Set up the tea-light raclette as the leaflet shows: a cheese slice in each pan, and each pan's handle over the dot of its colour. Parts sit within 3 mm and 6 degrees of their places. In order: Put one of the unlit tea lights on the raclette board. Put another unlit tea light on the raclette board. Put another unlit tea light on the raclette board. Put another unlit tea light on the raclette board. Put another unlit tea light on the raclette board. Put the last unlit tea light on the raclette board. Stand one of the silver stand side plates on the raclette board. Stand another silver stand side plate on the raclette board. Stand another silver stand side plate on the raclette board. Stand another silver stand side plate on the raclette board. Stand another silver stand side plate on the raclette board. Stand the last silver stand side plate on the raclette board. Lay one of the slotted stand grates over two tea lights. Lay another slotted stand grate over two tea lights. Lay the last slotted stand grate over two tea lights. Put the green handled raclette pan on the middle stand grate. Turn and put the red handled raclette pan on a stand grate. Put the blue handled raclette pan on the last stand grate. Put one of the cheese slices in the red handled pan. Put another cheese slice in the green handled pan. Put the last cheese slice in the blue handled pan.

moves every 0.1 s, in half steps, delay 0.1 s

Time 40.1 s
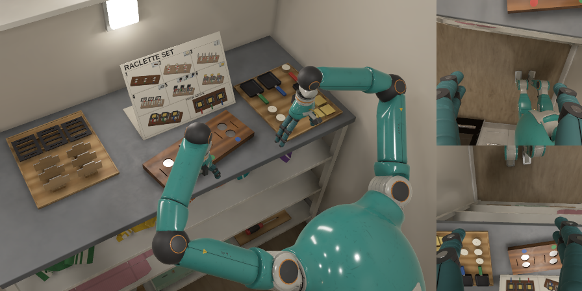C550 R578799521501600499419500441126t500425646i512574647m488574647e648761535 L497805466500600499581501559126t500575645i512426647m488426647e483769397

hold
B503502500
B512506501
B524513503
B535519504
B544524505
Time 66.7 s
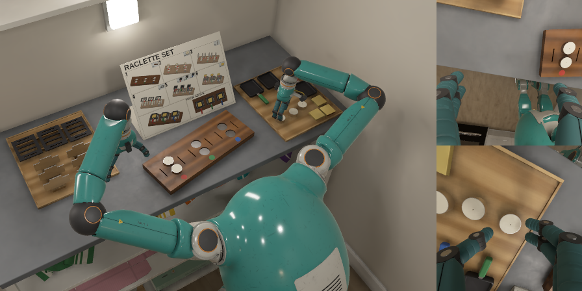C550 R578845587500600500451500413046t500468645i512531647m488531647e644790552 L441805486500600499578501563126t500575645i512426647m488426647e429769416

R500528500
R500520500
hold
R500504500
hold
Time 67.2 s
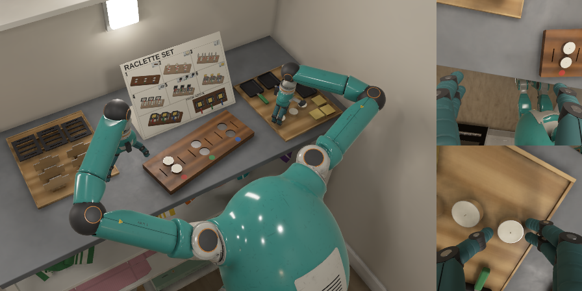C550 R578851587500600500450500413046t500468645i512531647m488531647e644790552 L441805486500600499578501563126t500575645i512426647m488426647e429769416

R500500500499500498500
hold
hold
Rt500504500i500495500m500495500
Rt500512500i500488500m500488500
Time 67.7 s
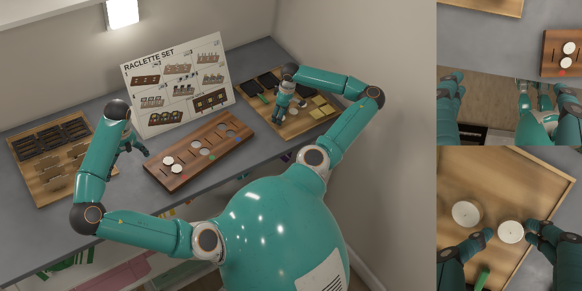C550 R578851587500600500450500413046t500468645i512531647m488531647e644790553 L441805486500600499578501563126t500575645i512426647m488426647e429769416

Ri500488500m500488500
Rt500511500i500488500m500489500
Rt500502499i500498499m500498499
Rt500507497i500495497m500495497
Rt500513495i500492496m500491496
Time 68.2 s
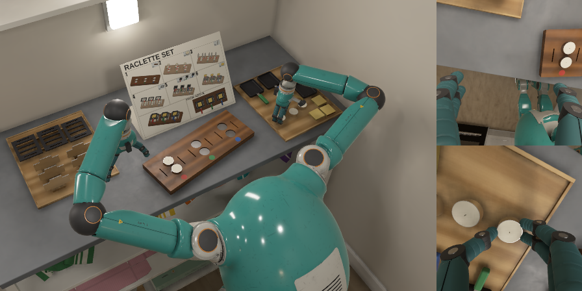C550 R578851587500600500450500413032t500474646i512523648m488523648e644790552 L441805486500600499578501563126t500575645i512426647m488426647e429769416

hold
Rt500514495i500490497m500489497
Rt500513496
hold
hold
R499496498
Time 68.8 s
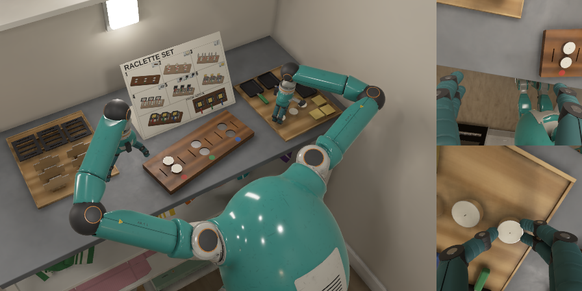C550 R578851587500600500450500413030t500476645i512523646m488523646e644790553 L441805486500600499578501563126t500575645i512426647m488426647e429769416

R497478499
R490458495
R463450483500502500500
R434454471500504500500
R414470461
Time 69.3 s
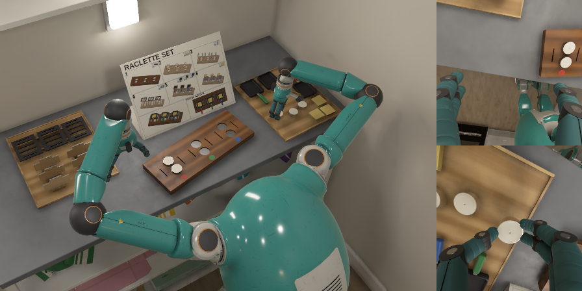C550 R573842585500600500450500414030t500476645i512523646m488523646e642789554 L441805486500600499578501563126t500575645i512426647m488426647e429769416

R401486454498502501500
R398496453498504501500
R399498455e416484540
R398500453501504502500e410482534
R398500453e404486529
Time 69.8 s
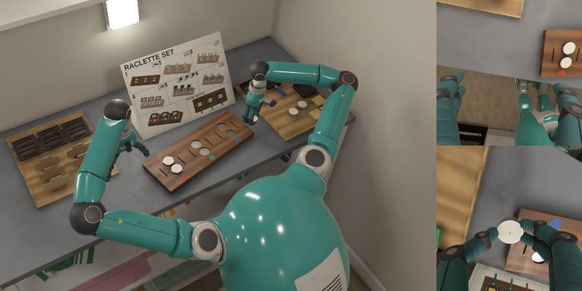C550 R546839573501600500447500415030t500476645i512523646m488523646e622786566 L441805486500600499578501563126t500575645i512426647m488426647e429769416

R399500455498502501500e399490525
R398500453498504501500e396488517
R398500453e396488509
R401500454501502502500
R404502456501504502500
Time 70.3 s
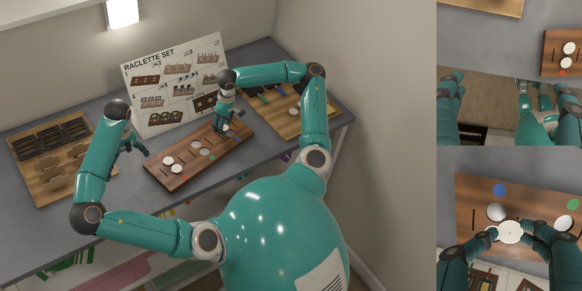C550 R518839560501600500445500417030t500476645i512523646m488523646e594782572 L441805486500600499578501563126t500575645i512426647m488426647e429769416

R411504460
R423506464
R438508472499502503500e441498486
R460514481
R478518490
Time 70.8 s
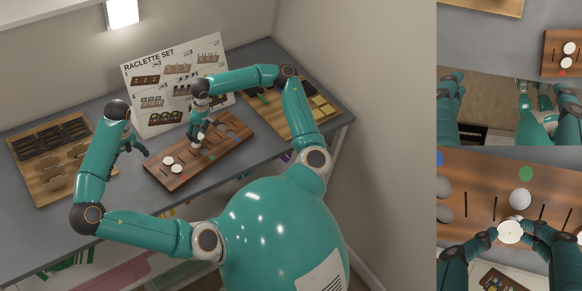C550 R497841550500600500442500418030t500476645i512523646m488523646e570782569 L441805486500600499578501563126t500575645i512426647m488426647e429769416

R491514497
hold
hold
hold
R500508500
R500516500
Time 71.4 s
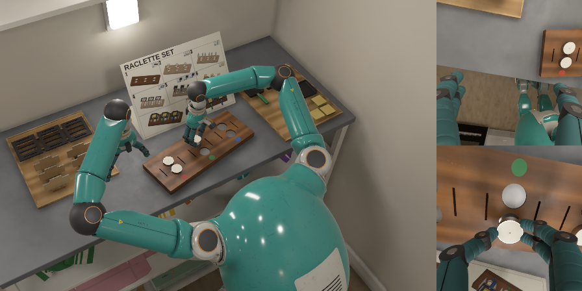C550 R495843549499600500442499418030t500476645i512523646m488523646e567783568 L441805486500600499578501563126t500575645i512426647m488426647e429769416

R500516500
R502512499
R502508499
R500506500
hold
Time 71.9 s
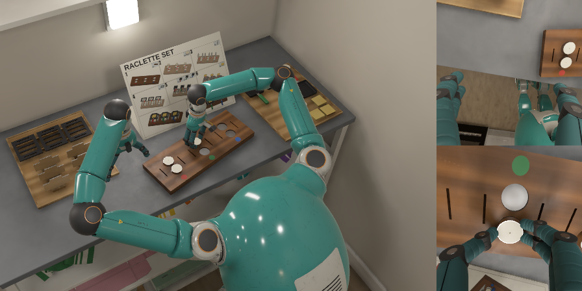C550 R495847549500600500442499418030t500476645i512523646m488523646e567785569 L441805486500600499578501563126t500575645i512426647m488426647e429769416

R500502500
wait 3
Rt500507498i500495499m500495499
Rt500499500i500499500m500499500
Rt500498500i500502500m500501500
Rt500498500i500503500m500503500
Rt500497500i500504500m500504500
Rt500494500i500506500m500507500
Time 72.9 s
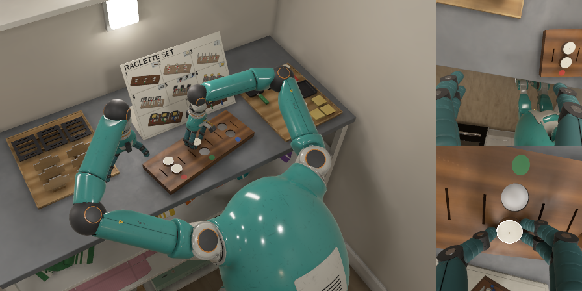C550 R495847549500600500442499418034t500473645i512525647m488525647e567785569 L441805486500600499578501563126t500575645i512426647m488426647e429769416

Rt500495500
Ri500504500
hold
hold
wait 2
R503490501
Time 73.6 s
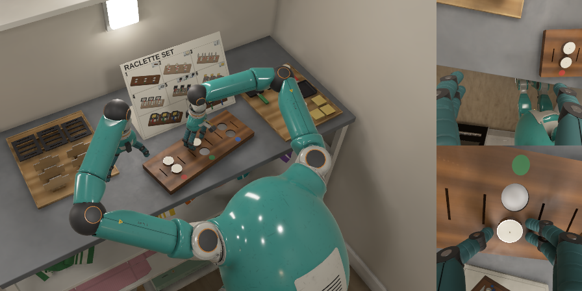C550 R495847549499600500442499418046t500468645i512531647m488531647e567785569 L441805486500600499578501563126t500575645i512426647m488426647e429769416

R505470503
R528462514502496499500
R562470530502492499500e563488511
R588484543500488500500e591492515
R598494548500486500500e603500513
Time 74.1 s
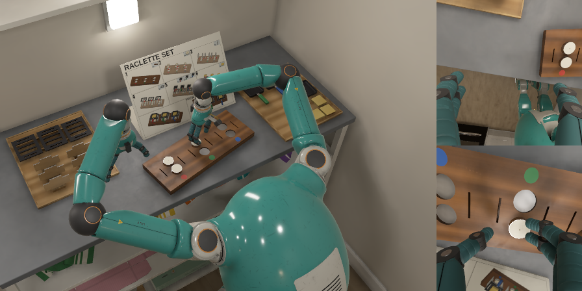C550 R502841553500600500445500417046t500468645i512531647m488531647e574783570 L441805486500600499578500563126t500575645i512426647m488426647e429769416

R600498547499484498500e606508508
R600500549499484498500e605510499
R600500549499484498500e604508491
R600500547501484497500
R600500547501484497500
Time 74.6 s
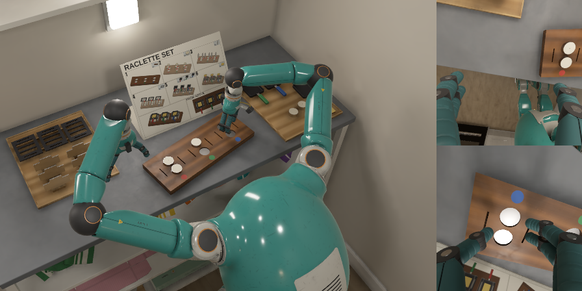C550 R529840566499600500458500409046t500468645i512531647m488531647e604784571 L441805486500600499578501563126t500575645i512426647m488426647e429769416

R600500549500484500500
R601500551500484500500
R600500549501484497500
R600500549501484497500
R600500549502484499500
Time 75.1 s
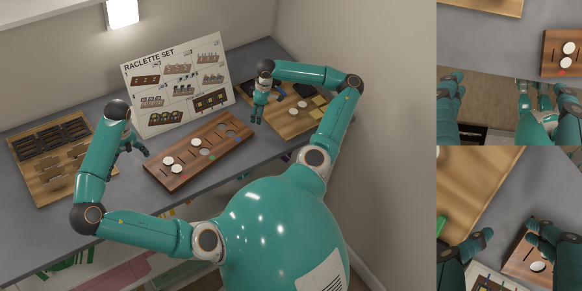C550 R556840579500600500472500404046t500468645i512531647m488531647e629787563 L441805486500600499578501563126t500575645i512426647m488426647e429769416

R600500547502484499500
R593500546499484498500
R583500540499486498500
R570502534502490499500
R555502526502492499500
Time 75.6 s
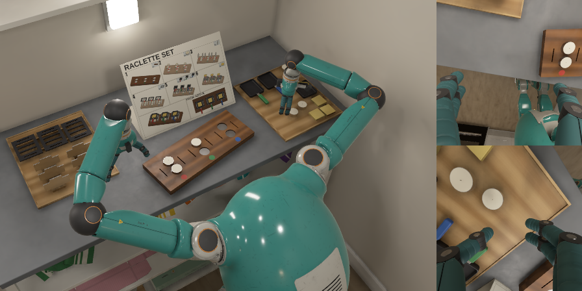C550 R584840593500600500487500401046t500468645i512531647m488531647e647789550 L441805486500600499578501563126t500575645i512426647m488426647e429769416

R540504521
R525504513
R510502505
hold
hold
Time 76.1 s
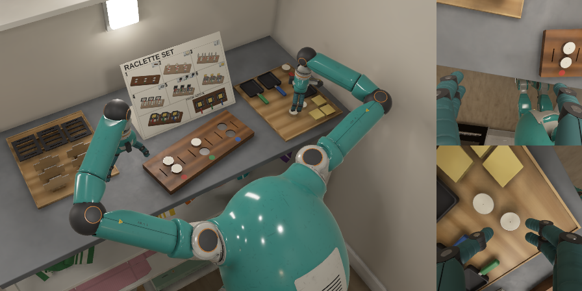C550 R592841596500600500490500400046t500468645i512531647m488531647e649789547 L441805486500600499578501563126t500575645i512426647m488426647e429769416

R498518501499500498500
R498534501
R498538501
R500536500e501506502
R499530498e501508502
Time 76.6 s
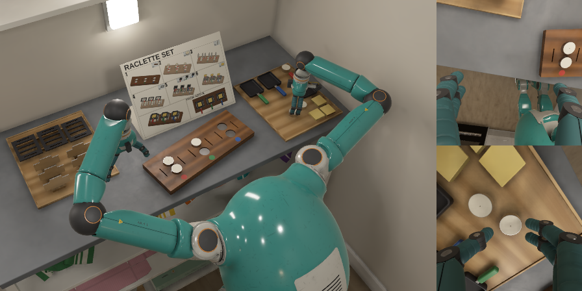C550 R592846596501600500490500401046t500468645i512531647m488531647e648789548 L441805486500600499578501563126t500575645i512426647m488426647e429769416

R498520501500500500500
R500510500
hold
hold
Rt500508500i500491500m500491500
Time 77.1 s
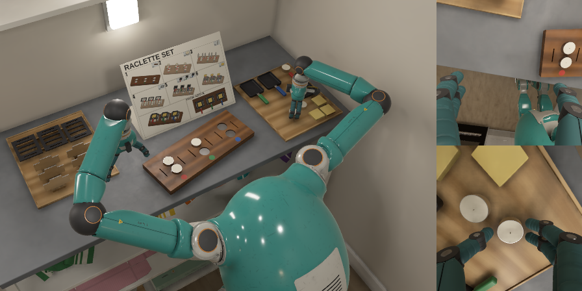C550 R592851596501600500490500401046t500468645i512531647m488531647e648790548 L441805486500600499578501563126t500575645i512426647m488426647e429769416

Rt500512500i500488500m500487500
Rt500512500i500488500m500487500
Rt500501500i500499500m500499500
Rt500505498i500497498m500497498
Rt500510496i500493497m500493497
Rt500513495i500491496m500490496
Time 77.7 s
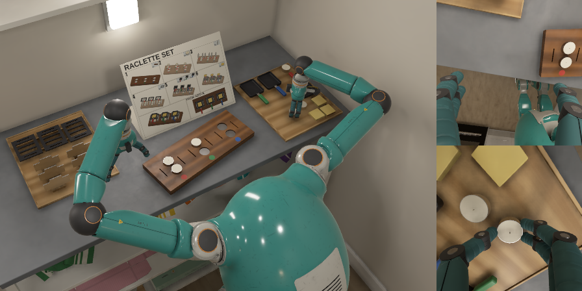C550 R592851596501600500490500401032t500475646i512524647m488524647e648790548 L441805486500600499578501563126t500575645i512426647m488426647e429769416

Ri500491497
Rt500513496i500490497m500489497
hold
Ri500490498
hold
R500490500
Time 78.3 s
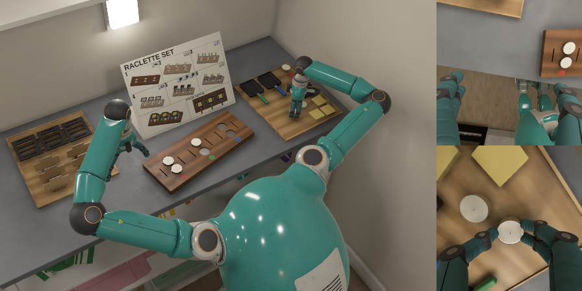C550 R592851596501600500490500401030t500476645i512523646m488523646e648790548 L441805486500600499578501563126t500575645i512426647m488426647e429769416

R497470499
R484456489500502500500
R460452473500508500500
R437460462500512500500
R421474452500512500500
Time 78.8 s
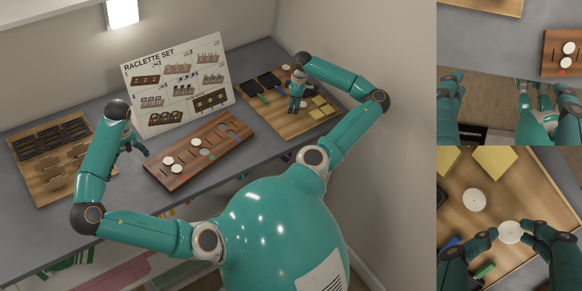C550 R588843594501600500487500401030t500476645i512523646m488523646e647790549 L441805486500600499578501563126t500575645i512426647m488426647e429769416

R416488448498514501500
R415496446498514501500
R415500446498514501500
R412500444501516502500e443490538
R412500444501516502500e436484536
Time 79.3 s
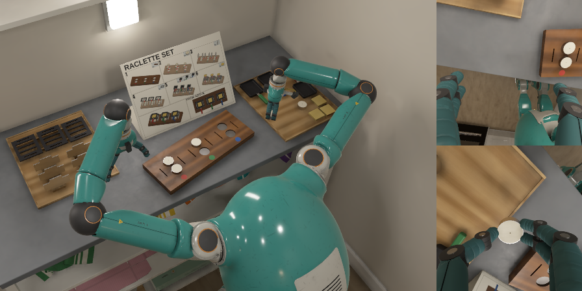C550 R565839579501600500475500403030t500476645i512523646m488523646e636788559 L441805486500600499578501563126t500575645i512426647m488426647e429769416

R412500444499514503500e429482534
R413502446498514501500
R413500446498514501500
R412500444499514503500
R415500446501516502500
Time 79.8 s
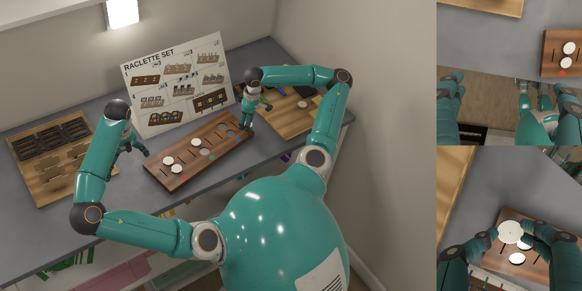C550 R541839564501600500461500408030t500476645i512523646m488523646e615784568 L441805486500600499578501563126t500575645i512426647m488426647e429769416

R415500446501516502500
R412500444498514501500e401484505
R418502447498514501500e407484499
R423502451501514502500e414490494
R433504457501510502500e424494491
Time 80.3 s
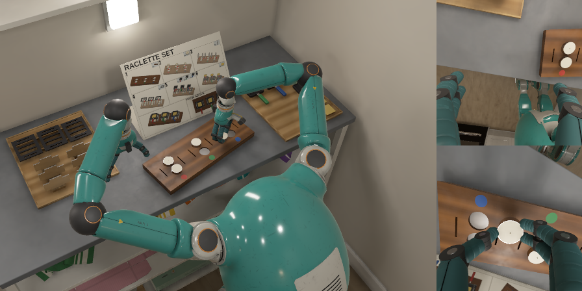C550 R517839549501600500448500414030t500476645i512523646m488523646e588781571 L441805486500600499578501563126t500575645i512426647m488426647e429769416

R445508465500508500500e438498491
R458512476e453502492
R474518485499502503500
R487514492
R497508497
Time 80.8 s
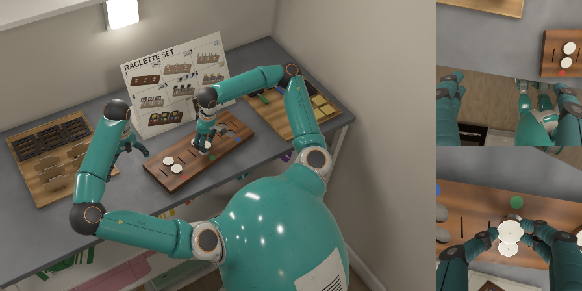C550 R504842541500600500443500418030t500476645i512523646m488523646e573781569 L441805486500600499578501563126t500575645i512426647m488426647e429769416

hold
hold
hold
R500508500
R500516500
R498516501
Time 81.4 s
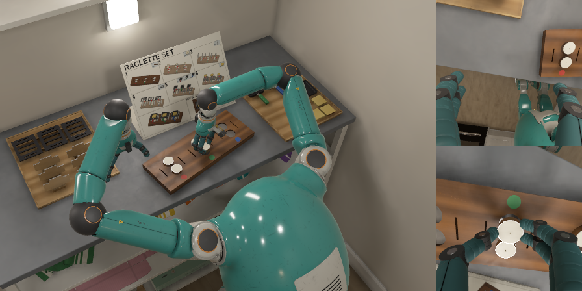C550 R503844541499600500443500418030t500476645i512523646m488523646e572782569 L441805486500600499578501563126t500575645i512426647m488426647e429769416

R498512501
R501508502
R501506502
R500504500
R500504500
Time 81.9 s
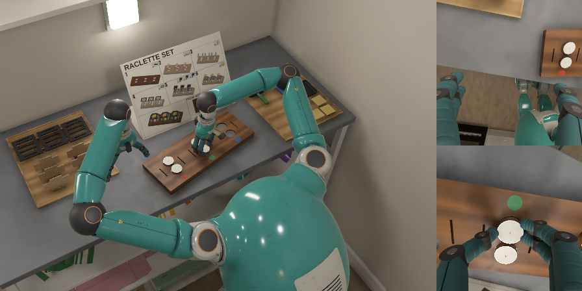C550 R503847541499600500443500418030t500476645i512523646m488523646e572783570 L441805486500600499578501563126t500575645i512426647m488426647e429769416

hold
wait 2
Rt500507498i500495499m500495499
Rt500501500i500499500m500499500
Rt500498500i500501500m500501500
Rt500497500i500503500m500503500
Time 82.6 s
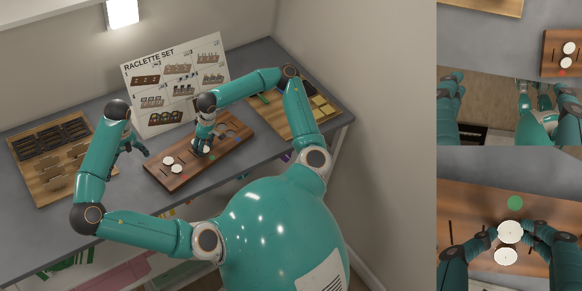C550 R503847541499600500443500418032t500475645i512524647m488524647e572784570 L441805486500600499578501563126t500575645i512426647m488426647e429769416

Rt500497500i500504500m500504500
Rt500494500i500507500m500507500
Rm500505500
hold
hold
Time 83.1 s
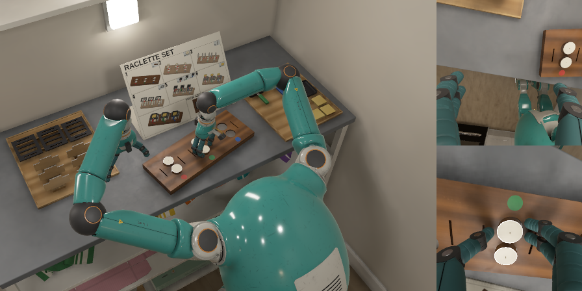C550 R503847541499600500443500418045t500469645i512531647m488531647e572784570 L441805486500600499578501563126t500575645i512426647m488426647e429769416

hold
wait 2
R503488501
R505468503
R524462515
R556472536e565486506
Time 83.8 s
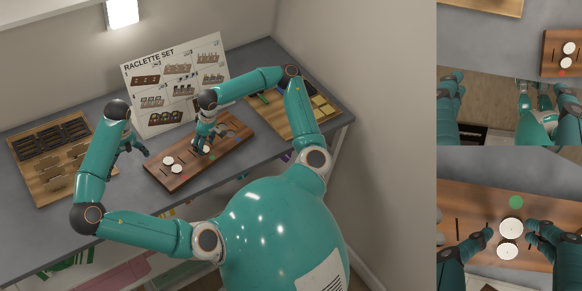C550 R504843542499600500443500418046t500468645i512532647m488531647e573782570 L441805486500600499578501563126t500575645i512426647m488426647e429769416

R581484554
R589492559
R592498563
R592500563501502497500
R591500561e598508485
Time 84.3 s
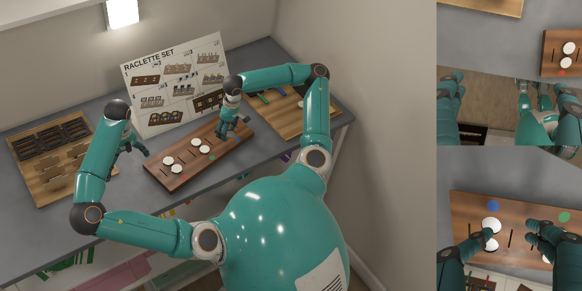C550 R527840557499600500443499418047t500468645i512532647m488531647e598783572 L441805486500600499578501563126t500575645i512426647m488426647e429769416

R594500562e598506477
R591500561
R592502563
R589500561
R592500563
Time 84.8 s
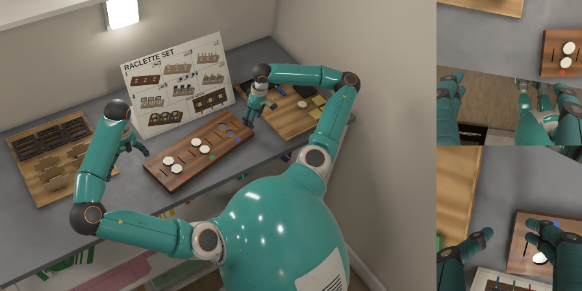C550 R552840574499600500442499418047t500468645i512532647m488531647e624786565 L441805486500600499578500563126t500575645i512426647m488426647e429769416

R591500561
R592500563
R592500563501502497500
R594500562
R589500559
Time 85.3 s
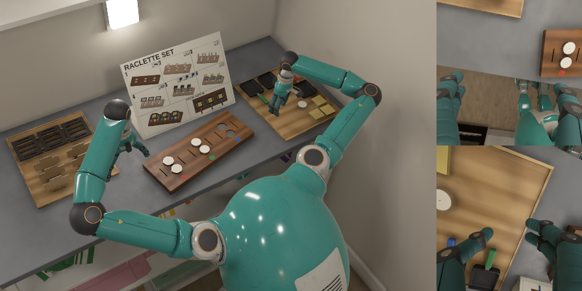C550 R578840591500600500442500419047t500468645i512532647m488531647e641789555 L441805486500600499578501563126t500575645i512426647m488426647e429769416

R584500557
R576500551
R564502542e513508489
R551502534
R535502524
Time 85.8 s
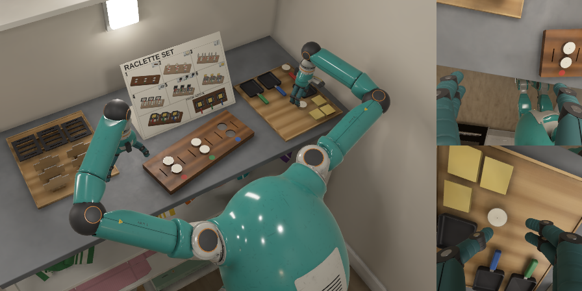C550 R598840604500600500442499419047t500468645i512532647m488531647e647790549 L441805486500600499578501563126t500575645i512426647m488426647e429769416

R524504515
hold
hold
hold
R497508499500512500500
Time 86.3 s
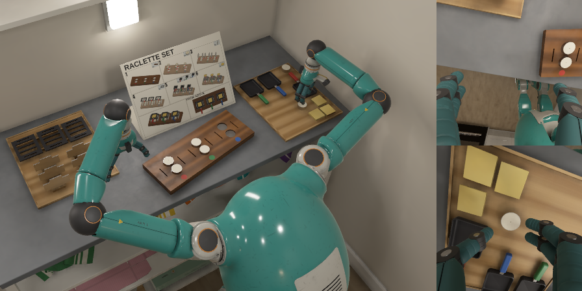C550 R602841607500600500442500419047t500468645i512532647m488531647e648790548 L441805486500600499578501563126t500575645i512426647m488426647e429769416

R497516499500522500500
R497520499500516500500
R499522498
R500528500
R500532500
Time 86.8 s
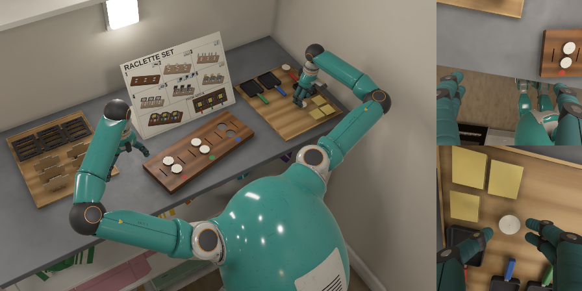C550 R602846607500600500433500426047t500468645i512532647m488531647e648790548 L441805486500600499578501563126t500575645i512426647m488426647e429769416

R500528500
R500520500
R500512500
R500504500
hold
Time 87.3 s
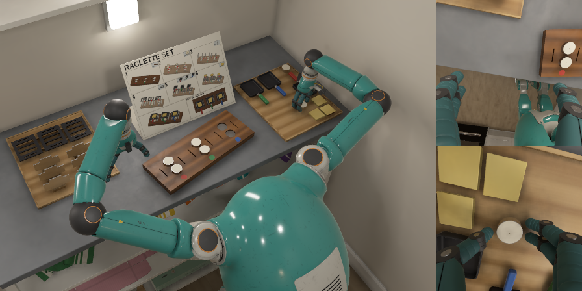C550 R602851607500600500433500425047t500468645i512532647m488531647e648790548 L441805486500600499578501563126t500575645i512426647m488426647e429769416

hold
Rt500508500i500491500m500491500
Rt500512500i500488500m500487500
Rt500512500i500487500m500487500
Rt500501499i500499499m500498499
Rt500505498i500497498m500496498
Rt500511496i500494497m500493497
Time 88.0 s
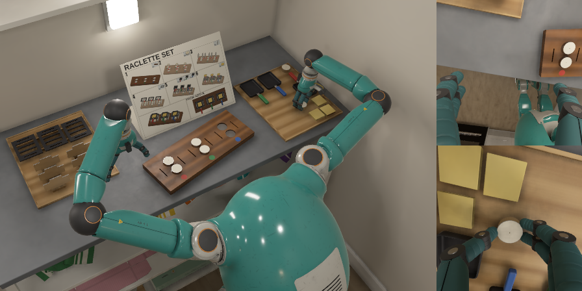C550 R602851607500600500433500425032t500475646i512523648m488523648e648790548 L441805486500600499578501563126t500575645i512426647m488426647e429769416

Rt500513496i500491498m500490497
Ri500492498
Rt500513496i500490498m500489497
hold
hold
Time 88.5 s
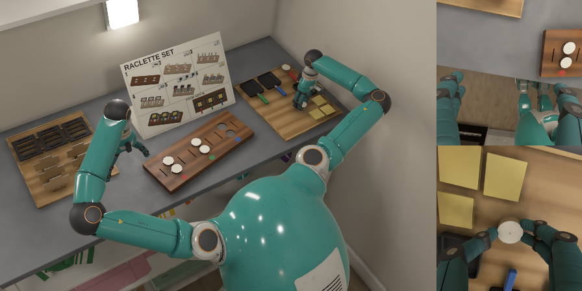C550 R602851607500600500433500425030t500476645i512523646m488523647e648790548 L441805486500600499578501563126t500575645i512426647m488426647e429769416

hold
R500488500
R497466499
R478452490
R449450479
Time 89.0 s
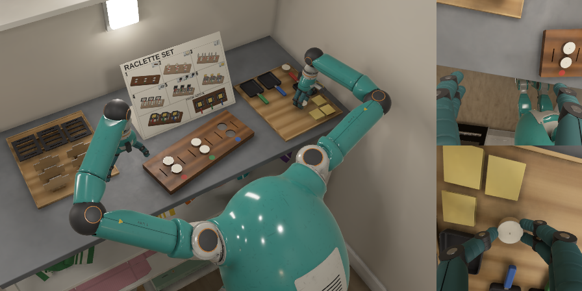C550 R602848607500600500433500425030t500476645i512523647m488523647e648790548 L441805486500600499578501563126t500575645i512426647m488426647e429769416

R424462468
R407476461
R400490459
R398498459500500500500
R398500458
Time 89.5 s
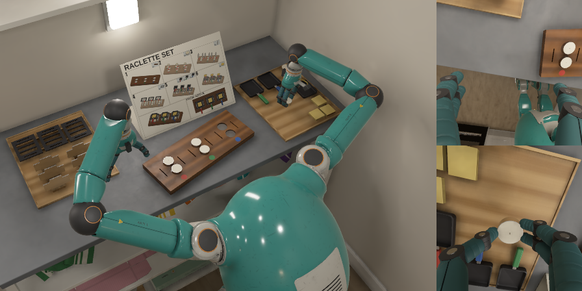C550 R581839598500600500433501425030t500476645i512523647m488523647e641789555 L441805486500600499578501563126t500575645i512426647m488426647e429769416

R400500457e443492538
R398500458e438486535
R398500459
R398500458
R400500457
